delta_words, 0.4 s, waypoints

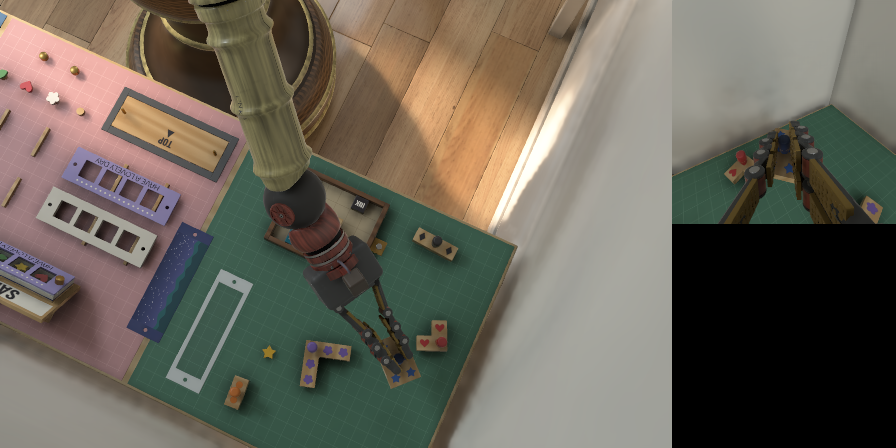R 93 1192 79, 50 52 -69, -80 -1 -60, 14. Base. Camera 1310, 1 98 22, 100 -1 0

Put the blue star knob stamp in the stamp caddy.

R left 63 up 13 away 155 ccw 26 close 14 B500500500
